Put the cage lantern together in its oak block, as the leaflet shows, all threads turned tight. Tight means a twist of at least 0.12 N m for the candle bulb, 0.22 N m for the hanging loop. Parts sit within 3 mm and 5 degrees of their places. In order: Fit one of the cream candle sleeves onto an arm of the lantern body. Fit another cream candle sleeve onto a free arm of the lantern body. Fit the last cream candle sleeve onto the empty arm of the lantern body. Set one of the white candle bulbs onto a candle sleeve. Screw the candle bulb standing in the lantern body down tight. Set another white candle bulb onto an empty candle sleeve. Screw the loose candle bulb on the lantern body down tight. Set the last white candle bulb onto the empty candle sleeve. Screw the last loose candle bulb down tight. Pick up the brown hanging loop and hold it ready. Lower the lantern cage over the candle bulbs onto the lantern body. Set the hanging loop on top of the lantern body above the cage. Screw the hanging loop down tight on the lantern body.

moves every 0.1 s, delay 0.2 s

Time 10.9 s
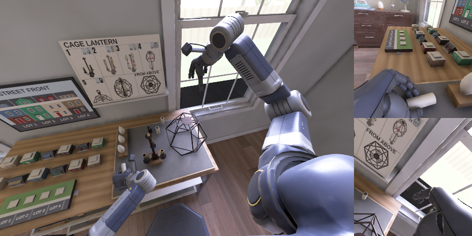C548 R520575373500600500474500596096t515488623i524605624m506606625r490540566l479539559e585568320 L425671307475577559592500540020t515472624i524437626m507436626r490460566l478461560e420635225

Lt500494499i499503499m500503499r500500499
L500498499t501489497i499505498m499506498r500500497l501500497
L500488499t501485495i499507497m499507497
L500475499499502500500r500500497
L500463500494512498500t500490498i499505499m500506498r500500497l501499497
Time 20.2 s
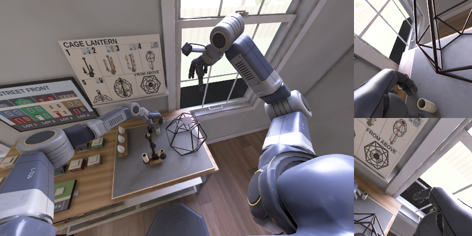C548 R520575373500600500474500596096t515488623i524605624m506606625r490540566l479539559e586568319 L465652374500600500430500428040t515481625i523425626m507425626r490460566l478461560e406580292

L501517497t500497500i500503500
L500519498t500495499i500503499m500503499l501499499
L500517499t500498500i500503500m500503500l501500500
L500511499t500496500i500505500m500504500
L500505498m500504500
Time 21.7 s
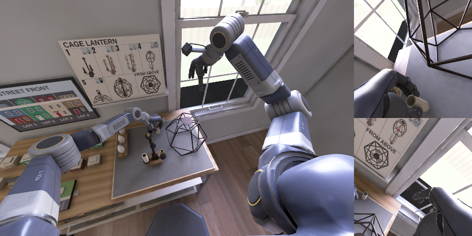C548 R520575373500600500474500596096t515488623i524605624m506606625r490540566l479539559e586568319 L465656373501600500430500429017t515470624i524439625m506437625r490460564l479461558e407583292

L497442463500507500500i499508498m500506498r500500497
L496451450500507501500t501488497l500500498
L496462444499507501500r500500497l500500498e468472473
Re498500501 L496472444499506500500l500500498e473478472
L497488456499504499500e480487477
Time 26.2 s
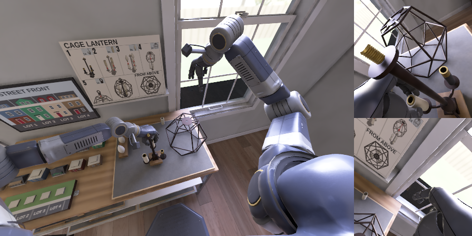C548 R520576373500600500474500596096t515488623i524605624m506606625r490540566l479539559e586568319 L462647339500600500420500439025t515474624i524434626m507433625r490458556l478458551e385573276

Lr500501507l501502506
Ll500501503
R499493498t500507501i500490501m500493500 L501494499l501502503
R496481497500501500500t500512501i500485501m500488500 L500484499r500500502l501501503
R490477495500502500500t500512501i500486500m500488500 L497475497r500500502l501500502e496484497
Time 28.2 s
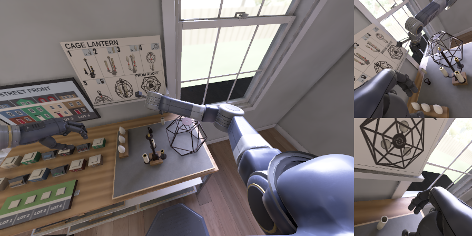C548 R477633385492598521548486586039t515520624i524574625m506574625r490540566l479539559e543590327 L400594308515597520439526425036t515479624i523427626m507428625r490460566l479461559e372567205

R491543525503509501500 L450472473504495496500e507501484
R496532518502504501500 L453476474503497497500e504498491
R500519511 L461483479502498499500e500505501
R502508505500501501500 L473494485e498510506
L485502492e498508506
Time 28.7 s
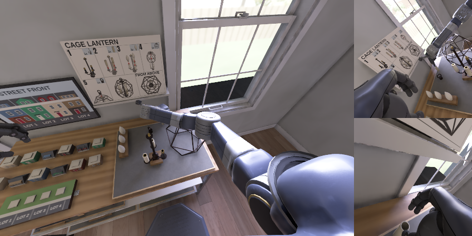C548 R473653397494596526559482578040t515519624i524574625m506575625r490540566l479539559e527594324 L372580294519594529447534423036t515479624i523427626m507428625r490460566l479461559e376569197

L495502497
L500500499
R502499499
hold
hold
hold
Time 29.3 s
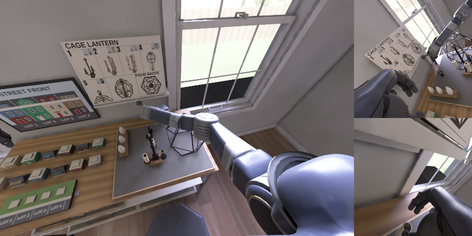C548 R473654397494596526560483578040t515519624i524574625m506575625r490540566l479539559e527594323 L369581293519594528447534422036t515479624i523427626m507428625r490460566l479461559e376571198

R502498499 L503499499
hold
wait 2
R502506498500499500500t500503500i500497500m500497500
R502513497t500504500i500498500m500498500
R503518497t500503500i500498500m500497500 L502499500
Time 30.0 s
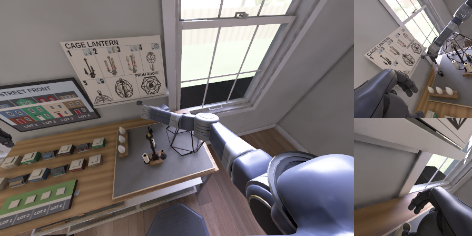C548 R473654397494596526560483578040t515519624i524574625m506575625r490540566l479539559e527595323 L370581293519594528447534422036t515479624i523427626m507428625r490460566l479461559e376571198

R502519498t500504500i500498500
R502517498t500502500i500497500m500497500
R501511499t500504500i500495500m500495500
R501505499t500504500i500495500
Ri500495500m500495500
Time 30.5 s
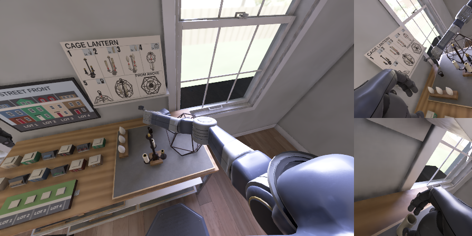C548 R473664396494596526559483579029t515525624i524569625m506569625r490540566l479539559e525598321 L370581293519594528447534422036t515479624i523427626m507428625r490460566l479461559e376571198

Rt500504500i500495500m500495500
Rt500504500i500495500m500495500
Ri500495500m500495500
Rt500499500i500499500m500495500
R502497499t500505499i500497499m500498499 L501499499
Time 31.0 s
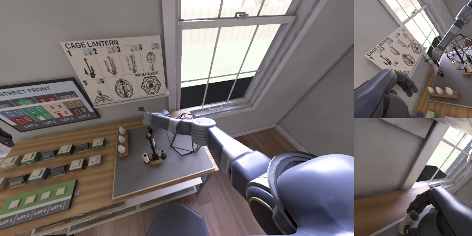C548 R473664396494596526559483579019t515529625i524563626m506563626r490540566l479539559e525598321 L370581293519594528447534422036t515479624i523427626m507428625r490460566l479461559e376571198

R502484498500499500500t501511497i499495498m500497498r500500497l500501498
R501468496t501517495i499494498m500496497l501500497
R503457486500496500500r500500497l501500497e526490511
R504452474500493500500i499493498m500494498r500500497l501501498e535490511
R507456460500490500500r500500497l500500498e538494508
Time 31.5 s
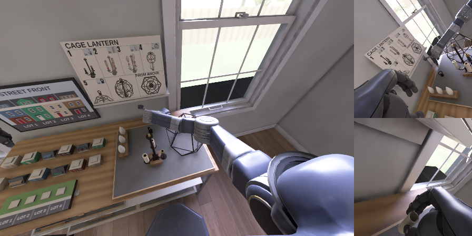C548 R473655395494596526558483579016t515530624i524562625m506562625r490540564l479539557e532596324 L370581293519594528447534422036t515479624i523427626m507428625r490460566l479461559e376571198

R507463450500487500500r500500497l500500498e537498504
R508470442500486500500m500493497r500500497l500500498e534501500
R508475436499485500500e528504497
R508479432499485500500r500501497l500501498e522504496
R508482431499485500500e517503497
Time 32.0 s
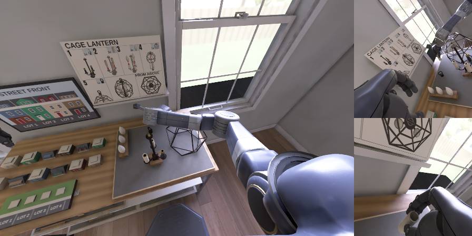C548 R476634370488596525539482590016t515531624i524562625m506562625r490539560l479540554e551595325 L369581293519594528447534422036t515479624i523427626m507428625r490460566l479461559e376571198

R508486431499486500500e510503497
R508489432499487499500r500501499l500501499e501505497
R507494441500490499500e494506498
R505502456500495500500e491509497
R503509473499498500500r500501499l500501499e493508497
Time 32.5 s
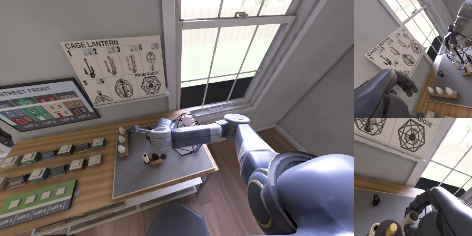C548 R479626334482596520515482597016t515530624i524561625m506562625r490541557l478541552e555597324 L369581293519594528447534422036t515479624i523427626m507428625r490460566l479461559e375571198

R502513488
R501510497
R501505499r499502499
hold
hold
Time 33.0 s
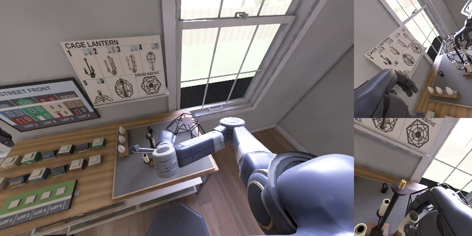C548 R480630324482596519512483598016t515530624i524561625m506562625r490542556l478542551e554600322 L369581293519594528447534422036t515479624i523427626m507428625r490460566l479461559e376571198

hold
R501501499499500500500
R501502498498500499500
R501503498
R501503499
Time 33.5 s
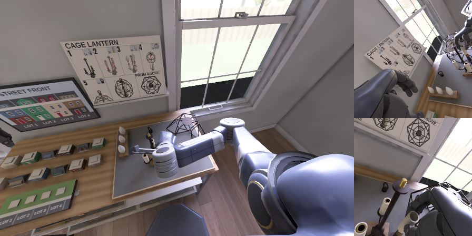C548 R479631323482597518512484598016t515530624i524561625m506562625r490543556l478542551e554600322 L369581293519594528447534422036t515479624i523427626m507428625r490460566l479461559e376571198

R501504499
R501504499
R501505500
R502505500t502514496
hold
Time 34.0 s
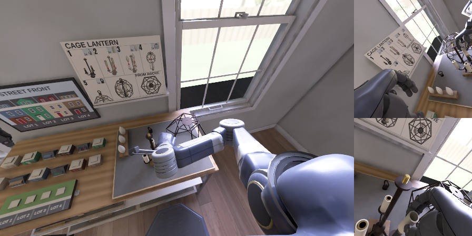C548 R479634324483597518512484598016t515530624i524561625m506562625r490543556l478542551e554601321 L369581293519594528447534422036t515479624i523427626m507428625r490460566l479461559e376571198

R501500499
hold
hold
R501505499
R501511499
R502516500e504502498
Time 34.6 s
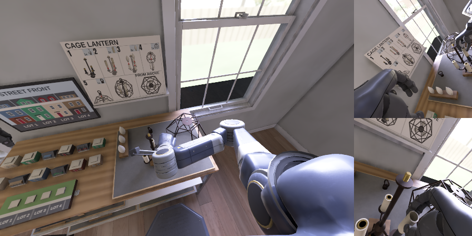C548 R479634324482597518512484598016t516530624i524561625m506561625r490543556l478542551e555602321 L369581293519594528447534422036t515479624i523427626m507428625r490460566l479461559e376571198

R501519500e505503497
R501520499e504505496
R501519499e503505497
R501515499
R501510499t501510497i499494498m500495498
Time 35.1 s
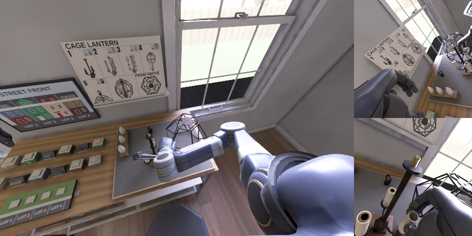C548 R479644324483597518512484598016t516530624i524561625m506561625r490543556l478542551e556604319 L369581293519594528447534422036t515479624i523427626m507428625r490460566l479461559e376572198

R501505499t500504499i500498499m500498499
R501501499500499500500t500499500i500501500m500501500
Rt500498500i500502500m500502500
Rt500497500i500503500m500503500
Rt500496500i500504500m500504500
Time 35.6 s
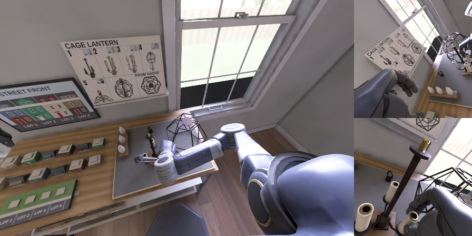C548 R479648324482597517511484598019t516528624i524563625m506563625r490543556l478542551e557605319 L369581293519594528447534422036t515479624i523427626m507428625r490460566l479461559e375571198

Rt500493500i500509500m500508500r500498504l501498503
R502499500t500495500m500507500l501497504
Ri499505500r500498507l500499504
Rr500500504l500499503 Lt500502500i500498500m500498500
R501491499r500500502 L508508506499501500500t500506500i500494500m500494500
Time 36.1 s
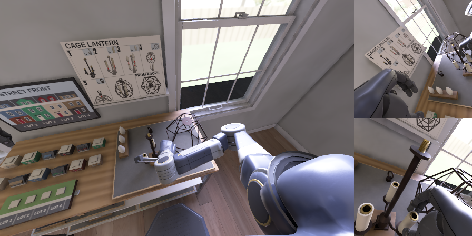C548 R479648324482597517511484598035t515522624i524572625m506572625r490541560l478540554e557605319 L369581293519594528447534422036t515479624i523427626m507428625r490460566l479461559e376571198

R501479499r500500502l501500502 L517522515498504500500
R502463500500498500500r500500502l501500502e498487509 L526535525495512501500e491508526
R504447501501494500500e499478513 L532544532490522503500e484502545
R511439502502488498500r500500502l500500502e511471514 L535548536487529505500e483498563
R519439503503481497500e530466510 L537549537487533507500e488498575
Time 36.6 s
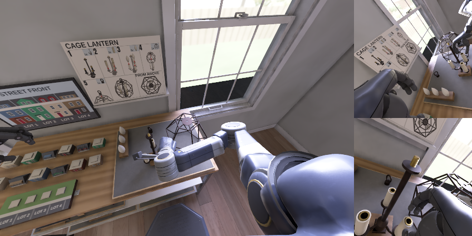C548 R480636324482597517509484598035t515522624i523572625m506572625r490541564l479540557e557600323 L377592301521596520437529428048t515484624i523422626m507422625r490460566l479461559e372574210

R529444506504476497500e557465498 L538548535488533509500e496498579
R540452507505474497500r500499501l501500501e579474477 L538547533489533511500e505498581
R546464506505475498500e584501451 L536543531491531511500e514499577
R547476506505477498500e572529431 L533539528493527511500
R547482509505479499500e552540421 L530537525494525511500
